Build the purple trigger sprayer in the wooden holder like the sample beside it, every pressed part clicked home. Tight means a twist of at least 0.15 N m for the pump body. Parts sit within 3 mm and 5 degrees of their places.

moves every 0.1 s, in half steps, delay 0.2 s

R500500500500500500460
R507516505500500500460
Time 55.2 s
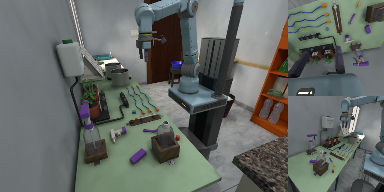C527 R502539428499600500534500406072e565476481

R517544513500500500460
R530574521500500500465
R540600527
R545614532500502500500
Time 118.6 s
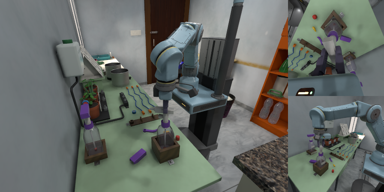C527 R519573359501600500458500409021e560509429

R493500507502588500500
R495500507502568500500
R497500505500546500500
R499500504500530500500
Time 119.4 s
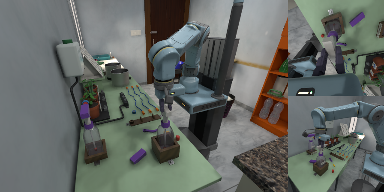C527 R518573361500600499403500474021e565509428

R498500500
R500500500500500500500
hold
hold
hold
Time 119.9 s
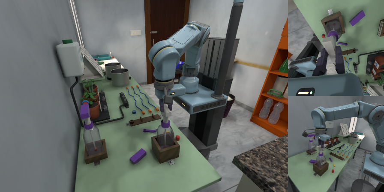C527 R518573361500600499403500476021e565509428

hold
R500500500500492500500
R500500500500486500500
R500500498500486500500
R502500498500488500500
hold
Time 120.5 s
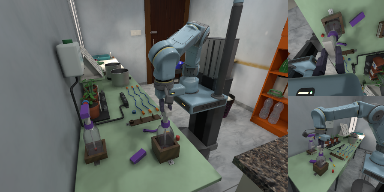C527 R518573361500600499405500470021e564509428

R500500500500498500510
hold
hold
hold
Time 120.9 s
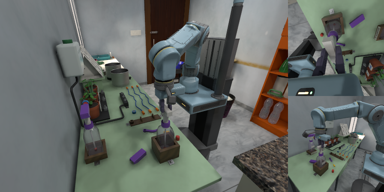C527 R518573361500600499406500466029e564509428

hold
R496500499
R493496497
R496478499
R502456502500498500500
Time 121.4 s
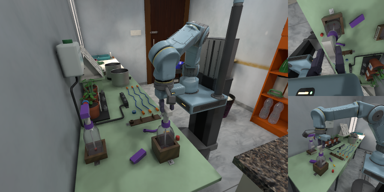C527 R517573361500600499406500466031e563510428

R524446510499488504500
R548458519502476510496
R563496533505464515500
R561534545505456517500
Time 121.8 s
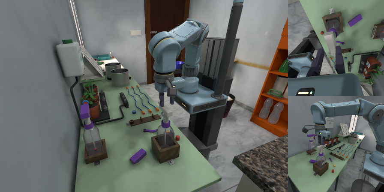C527 R520564362498600499408498460031e568504432

R551560555507454517500
R540578562507454517500
R526594560509456517500
R515604560512456518500
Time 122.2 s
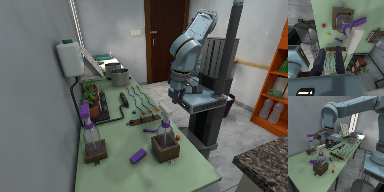C527 R533573372485599501427490433027e579494440

R506604554514454518500
R501608547518452519500
R495604536520450519500
R491598526522450518500
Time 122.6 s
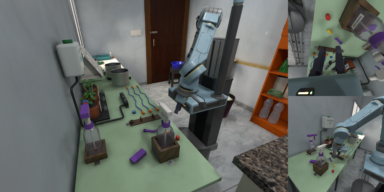C527 R536595384471596502456489411027e584496438

R489578516517462515500
R489556506510478510500
R490530502505490503500
hold
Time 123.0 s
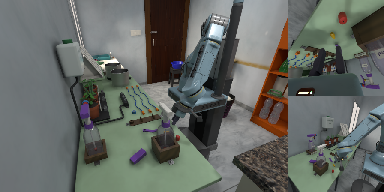C527 R534615389459591504488499401027e588505428

R498502500500500500500
hold
hold
R498510500
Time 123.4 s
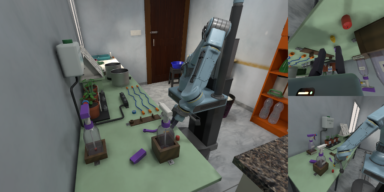C527 R533617390458591504490500400027e587506427

R496530501500502500500
R490540502
R488536500
R486532501
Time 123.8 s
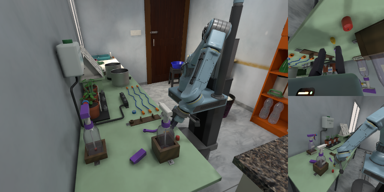C527 R532622390458591505489500401027e586510424

R486528501
R491520504
R497508507
hold
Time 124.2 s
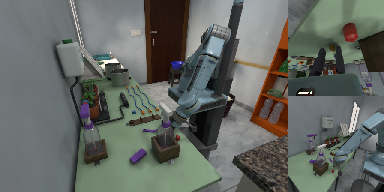C527 R529628390458591505489500401027e584515421

hold
R500500500500500500473
hold
hold
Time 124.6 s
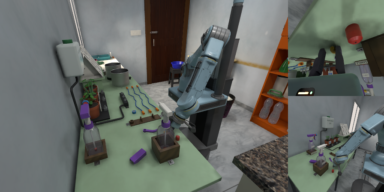C527 R529629391458591505489500401027e584514421

hold
hold
hold
hold
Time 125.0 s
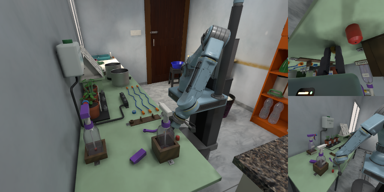C527 R529629391458591505489500401013e584514421

hold
R500476500
R498450502500498498500
R493434507503490485500
R486432513505482473500
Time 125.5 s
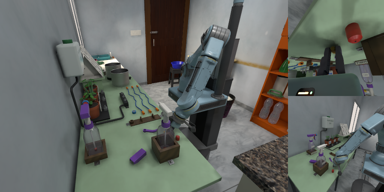C527 R529625391458591504489500401013e584510424

R483440516505474464500
R484448513503470461500e403458567
R486456511502468459500e412474559
R488458510500466457500
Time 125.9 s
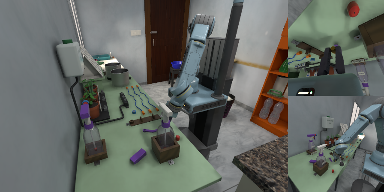C527 R526612394477597503505504400013e565498439

R488458512496468458500
R489454508494466456500
R489448504490460449500
R488446502483456444500
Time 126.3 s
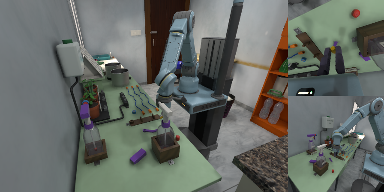C527 R524602396508600499529497404013e547495451

R489448498477458443500
R490452492475460444500
R489458484471462442500
R488462480465462442500
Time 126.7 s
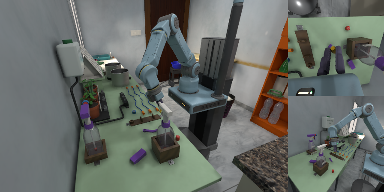C527 R521590396547588495551468420013e529502460

R487468476461466444500
R489474472459472445500
R488480468457476445500
R487484466455480445500
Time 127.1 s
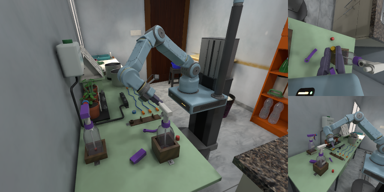C527 R519582392580560491547429448013e511519462

R489488463453484444500
R491494463453488448500
R493498465461494456500
R500500465474498468500
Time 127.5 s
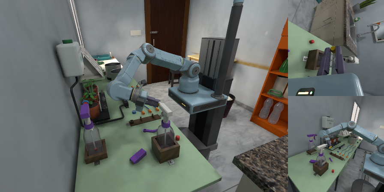C527 R516578385597520490518403483013e500544459

R504500469486500482500
R508502476495500495500
R506502489
hold
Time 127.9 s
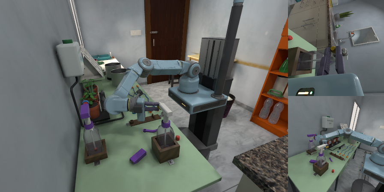C527 R516578378599500489500400501013e500555453

hold
hold
R500502498
R501504494
R500506492502502500500
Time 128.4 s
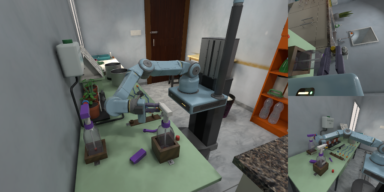C527 R516578377599500490500400501013e500556453

R500506492
R501504494
R502502491
R502500491
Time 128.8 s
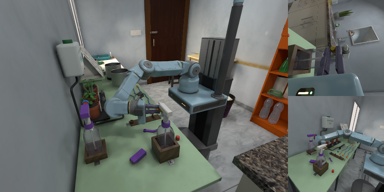C527 R516579375599500489500400500013e501557451

R502500489
R504500489
R504500491
R504498491
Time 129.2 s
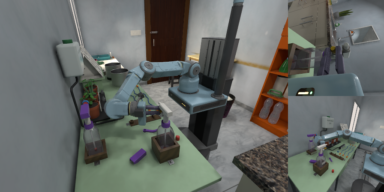C527 R517579373599500489500400500013e502558449

R502498491
R502500491500502502500
R502500491502502502500
R502498491504500501500
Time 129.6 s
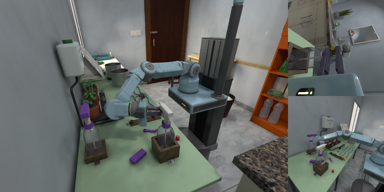C527 R517579371599500488500400500013e503558448

R503498493
R503498493504500501500
R503498493
R503498493502500502500
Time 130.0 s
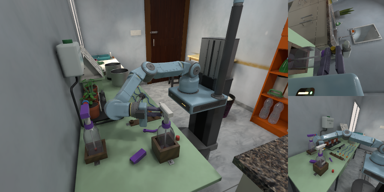C527 R518579370599501488501400497013e504558446

R503498493
R504498491
R504498489
R502500500500500500500
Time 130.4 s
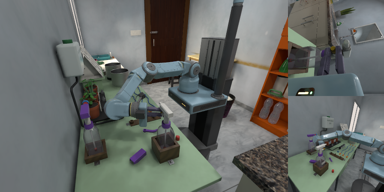C527 R518579369599503489502400496013e505558445

hold
hold
hold
hold
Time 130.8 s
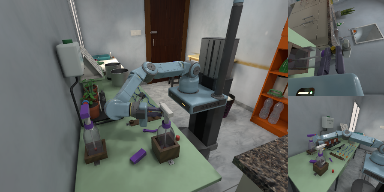C527 R518579369599503489502400496013e505558445

hold
R500498500497502496500
R498500502495504497500
R497502507495504497500
R497502507495502497510
R496502503496500499508
hold
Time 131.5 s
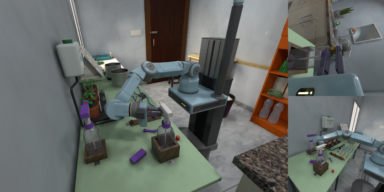C527 R518579370599500487500400498014e503558447

hold
hold
R500498502
R499496504
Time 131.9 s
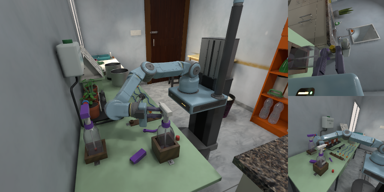C527 R517579370599500487500400500021e503558447

R492496522
R486500543
R480504557492500510500
R480510555482498522512
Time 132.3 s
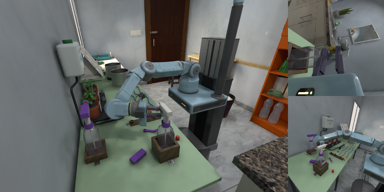C527 R516579374599500487500400500021e501556452

R484520544471496540500
R486528535461492554500
R488532533456486559500
R488536531458480559500
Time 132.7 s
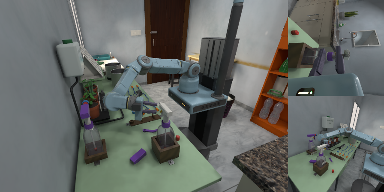C527 R513582384597519488521404516034e498546462

R485538529460476558500
R485542527462470560500
R483544528466466559500
R484544525468464559500
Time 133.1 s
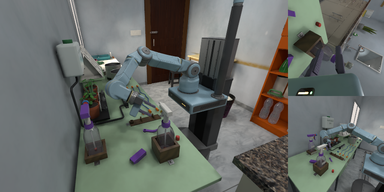C527 R510590391582557490554431549033e499535469

R484544525474462558500
R482544524479458559500
R483544519483454558500
R483542519486452556500
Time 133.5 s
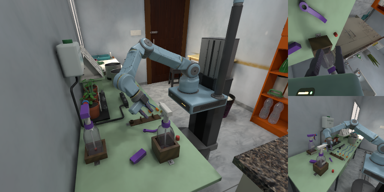C527 R506599397552585494558470576033e503524473

R485538515493454550500
R486534511497458547500
R491532508498468535500e519484482
R495528505502480520500
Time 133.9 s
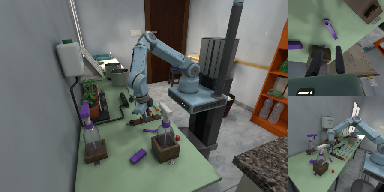C527 R503608400515599499533496594033e509516470

R496518503502490510500
hold
hold
hold
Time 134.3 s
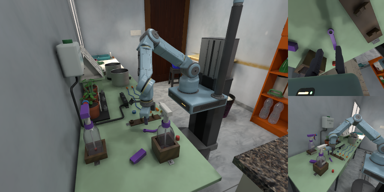C527 R502613401502600501521499598033e510516468

R490518502
R480536504
R480546504500498500500
R486546503
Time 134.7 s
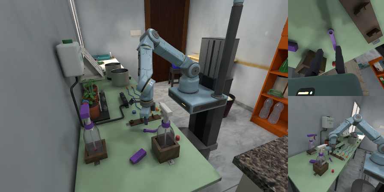C527 R501615401502600501521499598033e509518468

R492540501
R496536501
R500530500
R502526500
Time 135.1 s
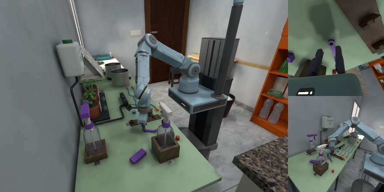C527 R498625402502600501520499598033e506524466

R501514496
R499504496
hold
R500500500
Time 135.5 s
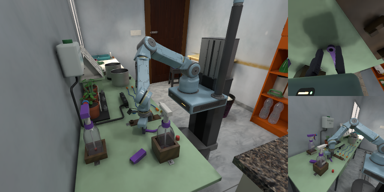C527 R498629401501600501520499598033e505526464

R500500500500500500467
hold
hold
hold
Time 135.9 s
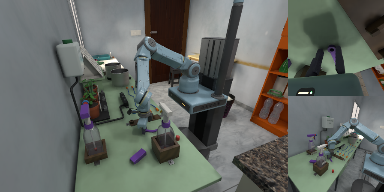C527 R498629401501600501520499598024e505526464

hold
hold
hold
hold
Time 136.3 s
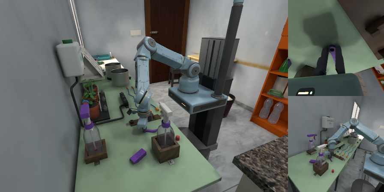C527 R498629401501600501520499598020e505526464

R500478500
R500454500498504500500
R504442497491522498500
R505446495484544493500e502470540
R503452493479568486500
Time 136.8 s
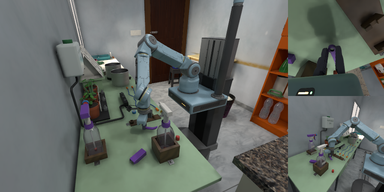C527 R498621401502600498527502596020e507521467

R505462493476582478500
R506466491474590472500
R509464492476590468500
R508462490478588461500
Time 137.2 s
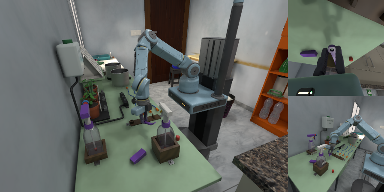C527 R499612400509597477576508565020e507516478

R508464490480584457500
R508462490481584451500
R510462490484578448500
R510462488485574444500
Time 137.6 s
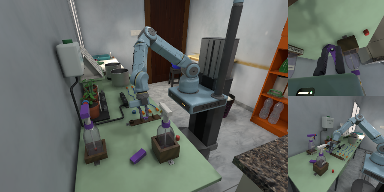C527 R501603398516587453599485505020e506512488

R510462488486574437500
R510462490487568433500
R510460490489566429500
R510462490490562427500
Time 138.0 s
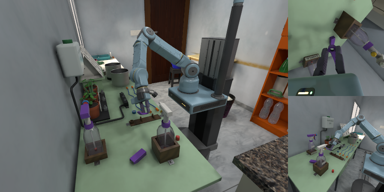C527 R503595395521572434571442460020e504514497

R510462488491558422500
R510462486493552418500
R510462486494546416500
R510466486494542414500
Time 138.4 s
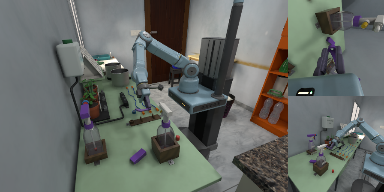C527 R505586393525553419505416447020e499522506

R510468486495536411500
R510470486497530407500
R511470484497526407500
R509474482497520409500
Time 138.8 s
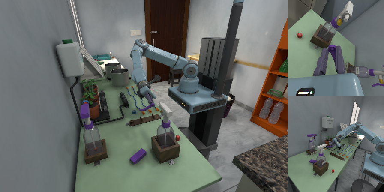C527 R507579389529530409437434458020e492536513

R509476482497516411500
R510482480498510423500
R512486475497504440500
R509492474498502466500
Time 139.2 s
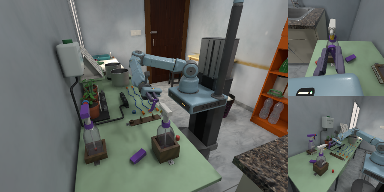C527 R509574386530508405406487469020e487556514

R508498476500500488500
R506498487
hold
R500500500
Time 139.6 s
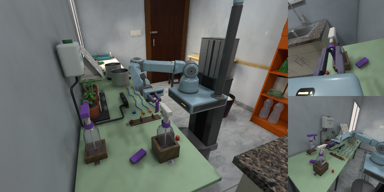C527 R511573381531502405405502469020e485563510

hold
hold
R502498498498502500500
R505496495496502501500
R507496493
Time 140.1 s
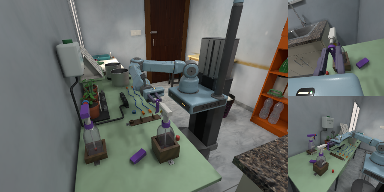C527 R511573381530502405405501470020e485564510

R505494493496502501500
R505496493
R504500491
R504498489
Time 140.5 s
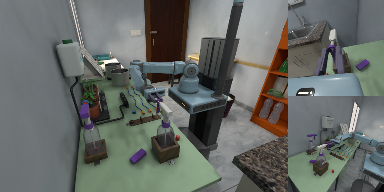C527 R512572379529500404404500471020e485569508

R504500489
R504500489
R502500491
R502498491
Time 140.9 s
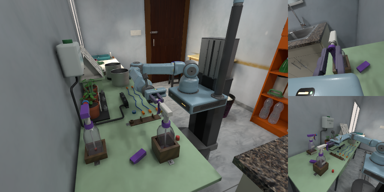C527 R513572377529500404404500471020e485570506

R502498489
R504500489
R504500491
R502498491502500500500
